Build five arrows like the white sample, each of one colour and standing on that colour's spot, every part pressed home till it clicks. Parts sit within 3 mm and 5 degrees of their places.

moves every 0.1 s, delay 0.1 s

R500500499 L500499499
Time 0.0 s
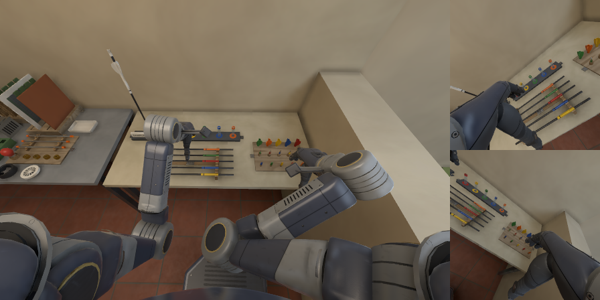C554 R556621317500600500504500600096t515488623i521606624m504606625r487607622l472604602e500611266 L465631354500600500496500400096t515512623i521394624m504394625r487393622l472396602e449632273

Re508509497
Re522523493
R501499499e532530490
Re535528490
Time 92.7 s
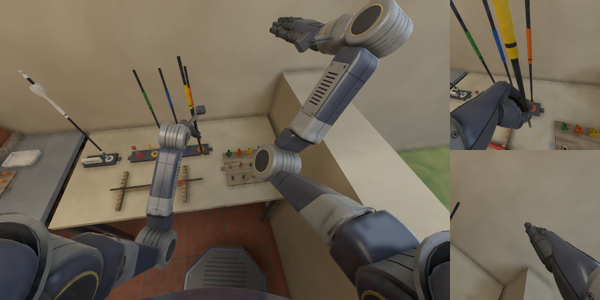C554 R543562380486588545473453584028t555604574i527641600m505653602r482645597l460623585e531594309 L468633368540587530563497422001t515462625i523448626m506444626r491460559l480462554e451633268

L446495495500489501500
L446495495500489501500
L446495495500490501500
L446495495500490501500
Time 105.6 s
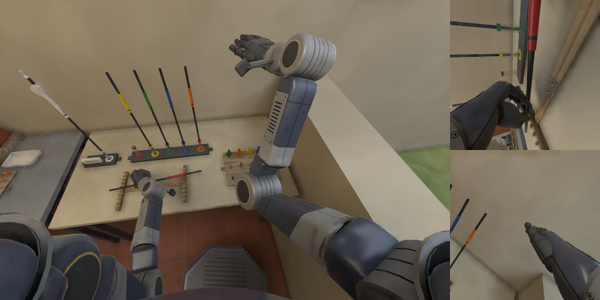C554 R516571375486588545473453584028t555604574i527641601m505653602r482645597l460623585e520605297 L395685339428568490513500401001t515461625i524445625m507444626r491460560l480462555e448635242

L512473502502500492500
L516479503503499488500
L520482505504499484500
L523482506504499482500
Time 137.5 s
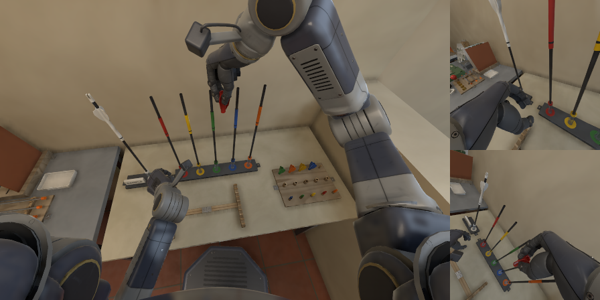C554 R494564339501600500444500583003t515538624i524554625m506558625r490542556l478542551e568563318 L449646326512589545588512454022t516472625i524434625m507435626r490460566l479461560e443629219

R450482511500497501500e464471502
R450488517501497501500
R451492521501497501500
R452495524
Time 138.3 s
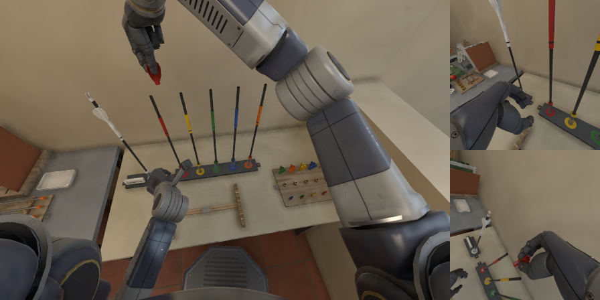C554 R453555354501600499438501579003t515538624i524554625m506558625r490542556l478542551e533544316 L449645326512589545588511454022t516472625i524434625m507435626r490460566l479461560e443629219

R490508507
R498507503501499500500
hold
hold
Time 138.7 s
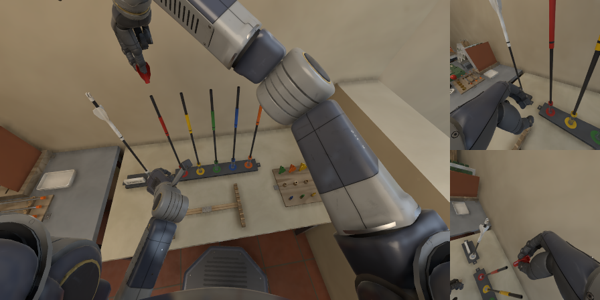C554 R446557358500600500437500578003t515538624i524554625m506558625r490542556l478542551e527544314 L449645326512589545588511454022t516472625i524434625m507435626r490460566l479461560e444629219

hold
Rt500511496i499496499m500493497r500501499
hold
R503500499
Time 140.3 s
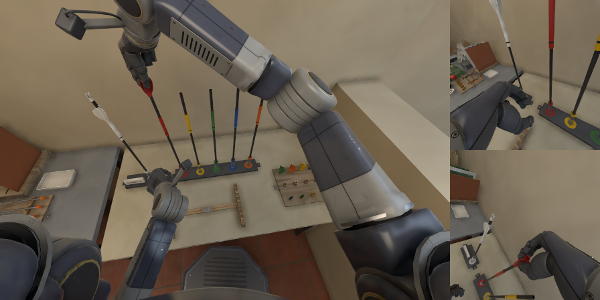C554 R446566355493600504437493578003t514538624i524554626m506558625r490543556l478542551e534553318 L449645326512589545588511454022t516472625i524434625m507435626r490460566l479461560e443629219

hold
R501501499
hold
hold
R502508499t502514495i499494498m499492496r500500501
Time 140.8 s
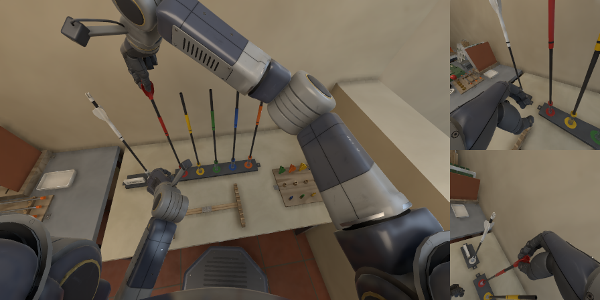C554 R446568355493600504437493578003t514538624i524554626m506558625r490543556l478542551e534554318 L449645326512589545588511454022t516472625i524434625m507435626r490460566l479461560e443629219

R502517499t503524490i498489496m499487494l501500501
R502524500t504530486i497486494m499484492
R502528500501500500500i496488494m499483491e508513503
R503529500t503529486i496490495m499482490r500500499e507514502
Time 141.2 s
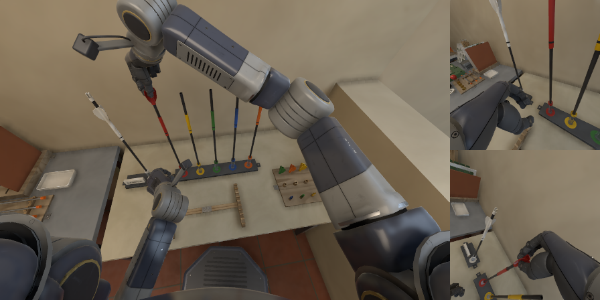C554 R446574356493600504437493578000t515540624i525551625m506558625r490543557l479542551e536559319 L449645326512589545588511454022t516472625i524434625m507435626r490460566l479461560e443629219

R503526499m499481490l500500499
R502521499500500500500t503526487i497489495m502484491
R501516499i497486494m504488493
R500514499
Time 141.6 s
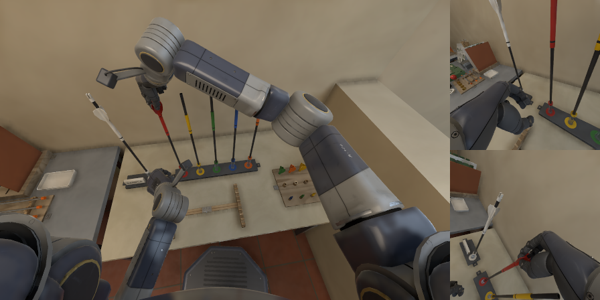C554 R447586356494600505437492578000t515543623i524553625m502554624r490543556l478542551e539566319 L449646326512589545588511454022t516472625i524434625m507435626r490460566l479461560e443629219

R501519499
R502523500t503526486i494487494m501488495
R502527501
R501526501
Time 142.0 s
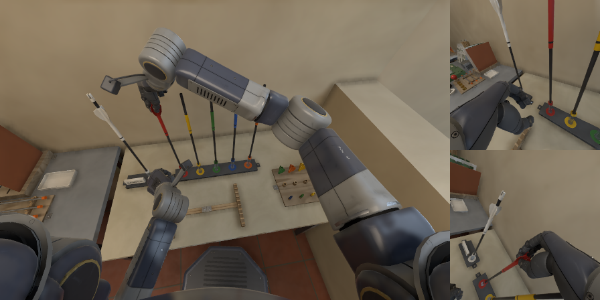C554 R446588357492599507437490577000t518543623i527552625m506555622r490543556l478542551e539568320 L449646327512588545588512454022t516472625i524434625m507435626r490460566l479461560e443629220

hold
hold
R501511502t500513495i496492497m499493498
R501498502t500499500i500499500m500499500e497492500
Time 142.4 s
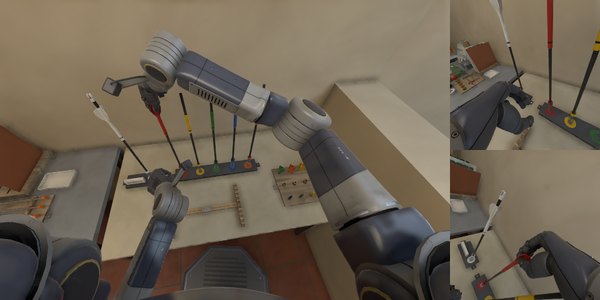C554 R446588357491599508437488577000t519545622i527554625m507556622r490543556l478542551e539569320 L448646327512588545588512454022t516472625i524434625m507435626r490460566l479461560e443629221

R499496502t500498500i500501499m500501499e497492500
R500497500t500497500i500502500m501502500
R501495497t500497500i500503500m501503500
R500493497t499490501i500510500m501509501r500499502l500499501
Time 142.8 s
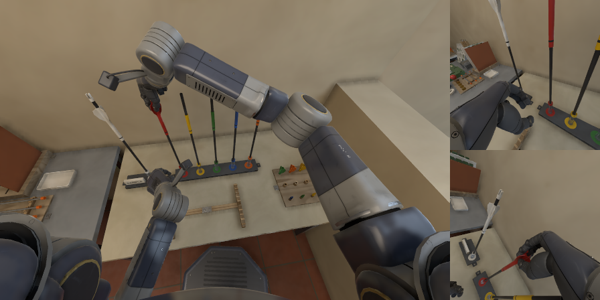C554 R447587356494600504437493578000t519542622i528556625m506558623r490543556l478542551e539566319 L449646326512589545588511454022t516472625i524434625m507435626r490460566l479461560e444629219

Rt498488501i498512499m500512501r500497503l500498505
R500496499t497489502i495511499m500513502r500498506l500499504
R501489500i496504500m499505502r500499504l501498504
R501478499i497499501m500497501r500500503l501499504
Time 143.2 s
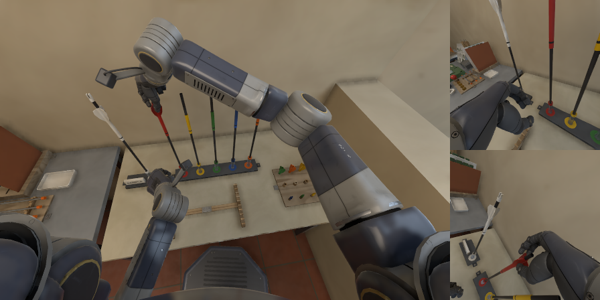C554 R446585356494600505437493578025t516530624i525569625m507571625r490540560l478540555e538564319 L449646326512589545588511454022t516472625i524434625m507435626r490460566l479461560e443629219

R501467498t499499500r500500502l501499504
R503461498m500496500r500500502l500501503
R508466495r500500502l500500502e502480499
R515477490500501500500t500499500r500500502l500500501 Le500500501
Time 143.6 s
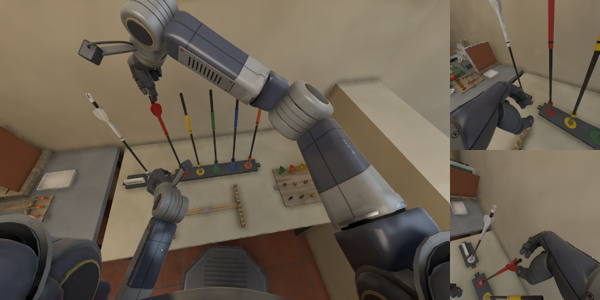C554 R447573356494600505437493578024t515528624i524567626m507567625r490540563l479539558e536558318 L449646326512589545588511454022t516472625i524434625m507435626r490460566l479461560e443629219

R528488484r500500502
R539496478500502500500
R546502475r500500501
R549503474499502499500
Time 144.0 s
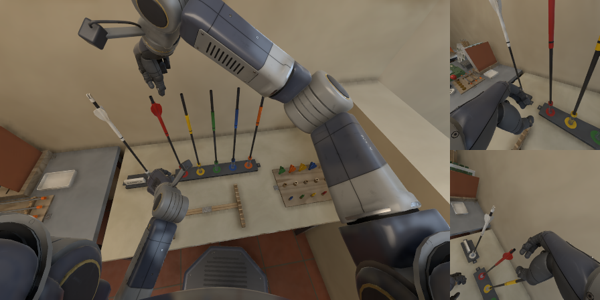C554 R458566350494600505439492579024t515527624i524567626m506566625r490540565l479539559e545556320 L449646326512589545588511454022t516472625i524434625m507435626r490460566l479461560e443629219

R550506476499503499500
R551510480499503499500e542516496
R551515485499503499500e546516492
R551518489499504499500
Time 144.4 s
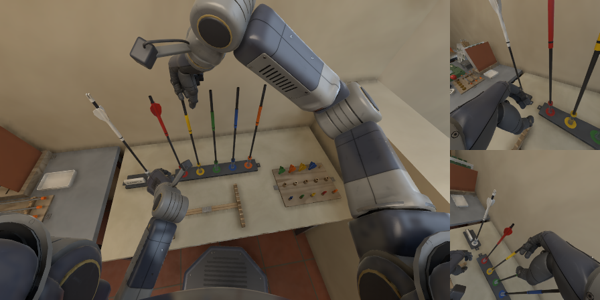C554 R479569340494600505442493581024t515527624i524567626m506566625r490540566l479539559e563562319 L449646326512589545588511454022t516472625i524434625m507435626r490460566l479461560e443629219

R550522494499504500500
R549527498499504499500
R547528502499505499500
R545529504499505499500e538529473
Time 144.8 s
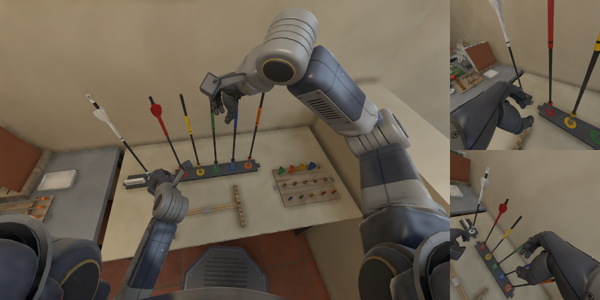C554 R501579338495600505447494585024t515527624i524567626m506566625r490540566l479539559e582574313 L449647326512589545588511454022t516472625i524434625m507435626r490460566l479461560e443629219

R545530505499504499500e535527469
R545530505499504499500e532529465
R545529505500505499500e527529462
R544529505500505499500e523528460
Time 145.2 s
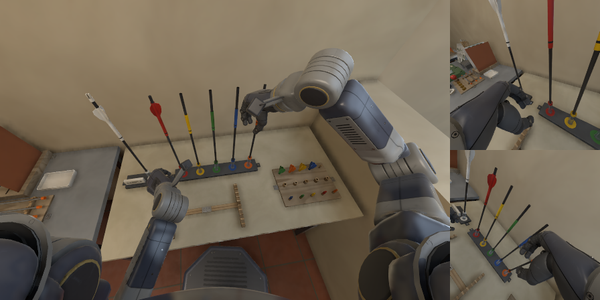C554 R521592340496600503453495588024t515527624i524567626m506566625r490540566l479539559e598586299 L449646326512589545588511454022t516472625i524434625m507435626r490460566l479461560e443629219

R544530504499504499500e519527458
R544530504499505499500e514526458
R544530505500505499500e510524458
R545529506500505499500e507521460
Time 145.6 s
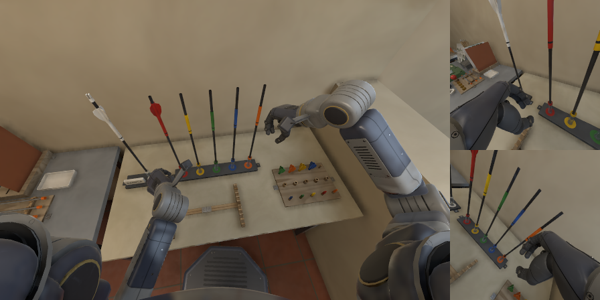C554 R540605343497600503460496591024t515527624i524567626m506566625r490540566l479539559e606599280 L449646326512589545588511454022t516472625i524434625m507435626r490460566l479461560e443629219

R545529505499505499500e503519463
R544530505499504499500e500517466
R544530505500504499500e498514469
R544530504500505500500e497513472
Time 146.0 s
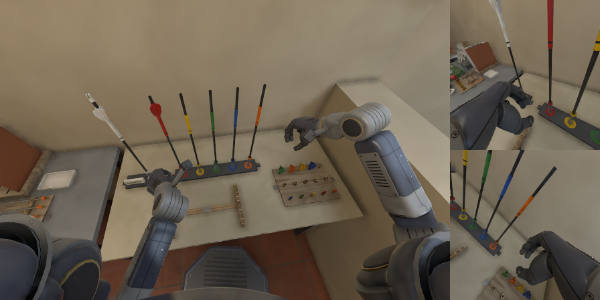C554 R563621346498600502467498594024t515527624i524567626m506566625r490540566l479539559e607609260 L449646326512589545588511454022t516472625i524434625m507435626r490460566l479461560e443629219

R543531501500505500500e495512474
R543532499500505499500
R541533495500504499500
R539534491500504499500
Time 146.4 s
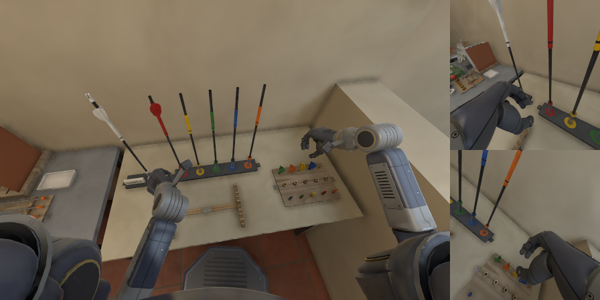C554 R580633346498600502473498596024t515527624i524567626m506566625r490540566l479539559e605613252 L449646326512589545588512454022t516472625i524434625m507435626r490460566l479461560e443629219

R537535487500504499500
R536536484499504499500e489509478
R534537481499504499500e489508479
R533537479500504499500e487508481
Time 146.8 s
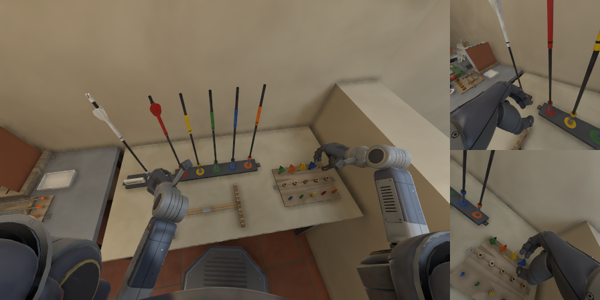C554 R597649341499600501479499598024t515527624i524567626m506566625r490540566l479539559e600618242 L449646326512589545588512454022t516472625i524434625m507435626r490460566l479461560e443629219

R531537479500503499500
R529538480500503500500
R522538485500503500500
R515537490
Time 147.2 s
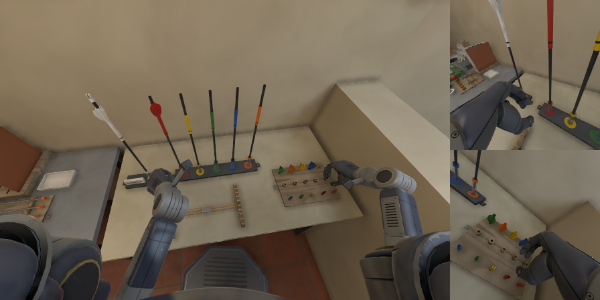C554 R611666333500600501484499599024t515527624i524567626m506566625r490540566l479539559e594621235 L449646326512589545588512454022t516472625i524434625m507435626r490460566l479461560e443629219

R507530495
R502521498
R499510499
R499502499
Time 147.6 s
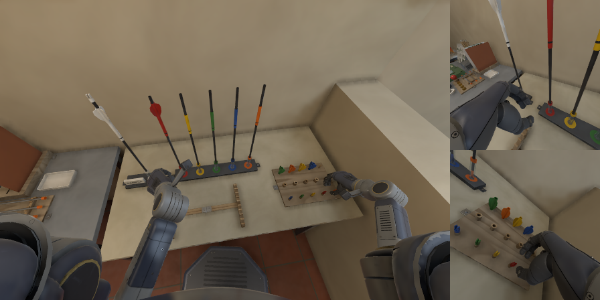C554 R615681330500600500485499599024t515527624i524567626m506566625r490540566l479539559e590624235 L449646326512589545588512454022t516472625i524434625m507435626r490460566l479461560e443629219

hold
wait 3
R498498500
R497498500
hold
